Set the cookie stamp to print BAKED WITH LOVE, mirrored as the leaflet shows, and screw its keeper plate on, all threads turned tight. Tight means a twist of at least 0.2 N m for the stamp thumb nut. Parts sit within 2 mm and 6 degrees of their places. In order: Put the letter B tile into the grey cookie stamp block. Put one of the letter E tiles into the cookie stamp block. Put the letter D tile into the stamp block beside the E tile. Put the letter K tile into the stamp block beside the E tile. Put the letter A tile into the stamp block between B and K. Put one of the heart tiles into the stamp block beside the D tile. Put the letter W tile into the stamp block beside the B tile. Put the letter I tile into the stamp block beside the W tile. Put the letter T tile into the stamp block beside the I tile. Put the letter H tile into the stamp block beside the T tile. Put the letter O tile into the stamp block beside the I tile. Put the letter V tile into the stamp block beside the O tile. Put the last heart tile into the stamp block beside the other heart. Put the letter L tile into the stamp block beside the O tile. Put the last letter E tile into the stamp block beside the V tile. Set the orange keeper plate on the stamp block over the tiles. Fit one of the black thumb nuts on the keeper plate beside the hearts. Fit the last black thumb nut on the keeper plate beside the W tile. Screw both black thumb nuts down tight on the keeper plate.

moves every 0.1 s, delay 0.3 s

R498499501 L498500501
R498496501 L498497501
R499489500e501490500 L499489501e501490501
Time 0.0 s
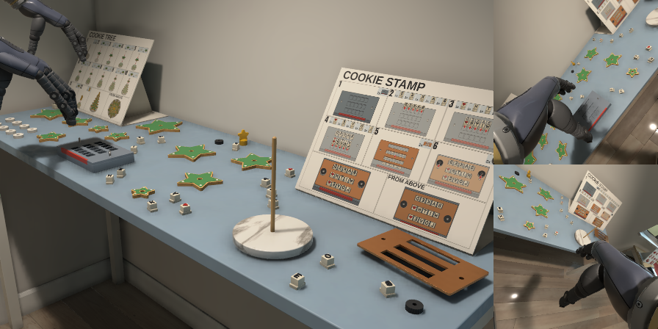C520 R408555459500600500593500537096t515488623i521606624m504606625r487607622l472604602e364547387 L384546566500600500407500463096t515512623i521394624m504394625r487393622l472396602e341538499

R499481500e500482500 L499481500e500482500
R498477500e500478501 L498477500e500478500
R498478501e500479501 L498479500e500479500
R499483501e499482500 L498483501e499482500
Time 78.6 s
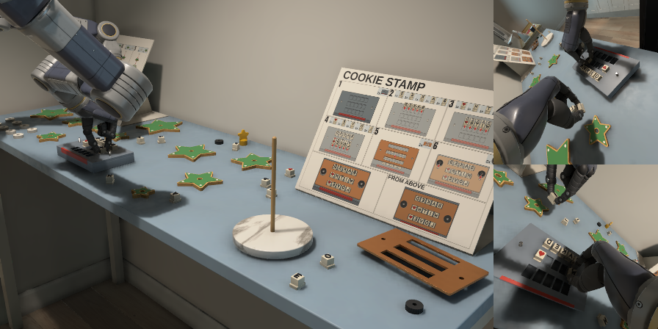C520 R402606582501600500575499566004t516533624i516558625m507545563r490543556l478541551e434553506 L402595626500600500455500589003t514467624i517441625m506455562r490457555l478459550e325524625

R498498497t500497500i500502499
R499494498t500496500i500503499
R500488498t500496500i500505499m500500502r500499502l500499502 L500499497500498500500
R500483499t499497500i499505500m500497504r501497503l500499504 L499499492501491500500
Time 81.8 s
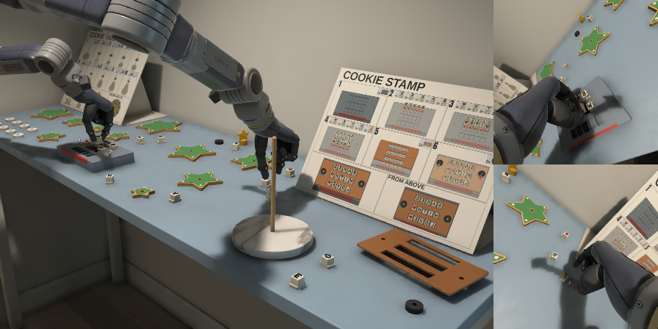C520 R510605525500600500572500569013t515527624i515567625m506543574r490540566l479539559e457516448 L399600585487599503428493431003t517467624i517442625m506455562r490457555l478459550e315559599

R498499500
hold
hold
hold
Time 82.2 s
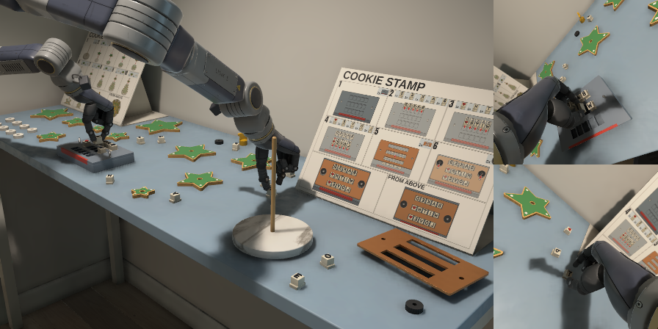C520 R510608525500600500572500569013t515527624i515567625m506543574r490540566l479539559e457517448 L399600585487599503428493431003t516467624i517442625m506455562r490457555l478459550e315559599

R498499502 L499500501
hold
hold
R498498500
hold
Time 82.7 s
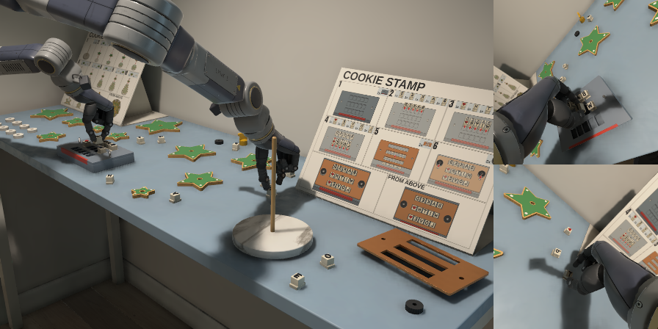C520 R510608525500600500572500569013t515527624i515567625m506543574r490540566l479539559e457517449 L399600585487599503428493431003t516467624i517442625m506455562r490457555l478459550e315559599

R499500500t500498500i500501500
R498506499
R497512499
R498510499
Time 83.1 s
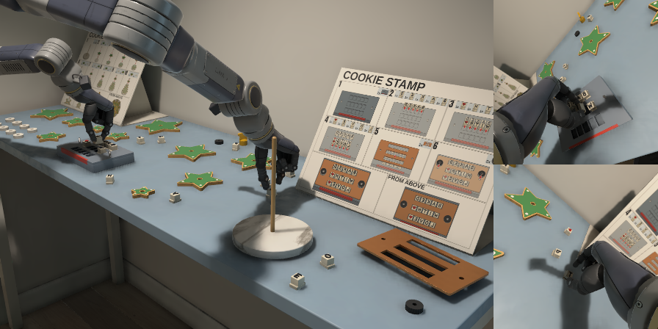C520 R510608525500600500572500569014t515527624i515567625m506543574r490540566l479539559e457517449 L399600585487599503428493431003t516467624i517442625m506455562r490457555l478459550e315559599

hold
hold
hold
hold
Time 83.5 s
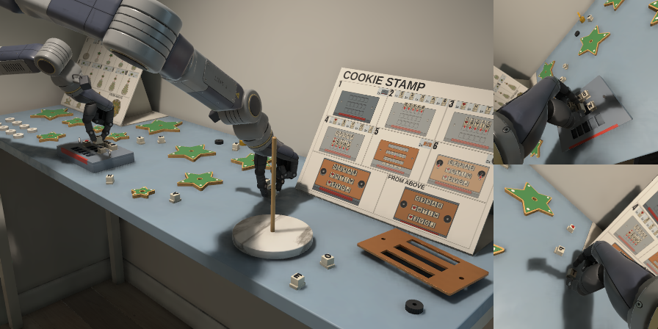C520 R510612525500600500572500569016t515525624i516568625m506543574r490540566l479539559e456520450 L399600585487599503428493431003t516467624i517442625m506455562r490457555l478459550e315559599

Rt500504500i500497500 L497502500502500500500
Rt500505500i500496500 L496505499504500500500
Rt500505500i500496500 L496508499
Rt500504500i500496500 L497510500
Rt500504500i500496500 L499509500
Rt500504500i500495500 L499506500
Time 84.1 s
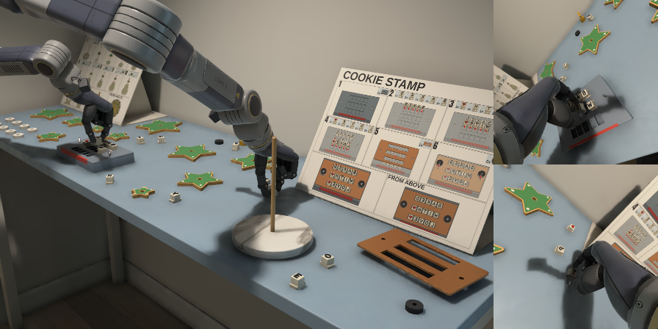C520 R510612525500600500572500569011t515529624i516565625m506543574r490540566l479539559e456520449 L398601585487599506428495431003t516467624i517442625m506455562r490457555l478459550e315559599

Rt500504500i500495500 L501503500
Rt500502499i500497499 L502501500500500499500
R498498500t500509497i501492497m500500498r500500499l500500499 L500501500499500495500
R498495500t501515495i502486495m500500497r500500497l500500497 L496502501498500491500
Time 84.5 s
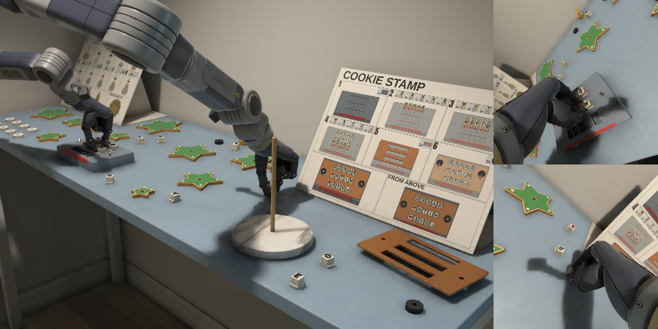C520 R510612525500600500572500569005t515532625i516561626m506543574r490540566l479539559e456520449 L398605585487599506428495431003t516467624i517442625m506455562r490457555l478459550e314559598

R499488500t502517494i503485494m500500497l501500497 L495503501498500491500
R499482500i503484494m500500497r500500497 L495503500499500494500
R498487500m500500497r500500497l501501497
Rm500500497
